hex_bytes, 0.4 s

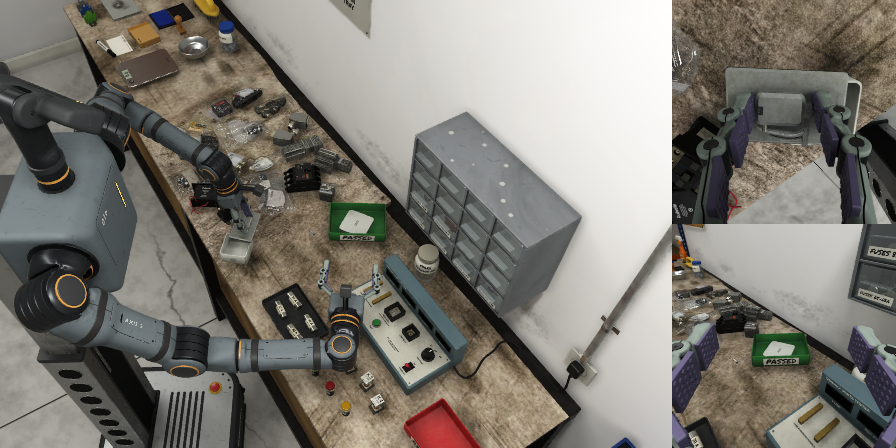R 28 1224 827, 11 2 99, 99 1 -11, 101. L -271 1417 1116, 22 98 -2, -14 1 -99, 48. Camera 1524, 0 79 61, 100 1 0

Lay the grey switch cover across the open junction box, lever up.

8008008008008008000B16F09817DC8068D2835A76
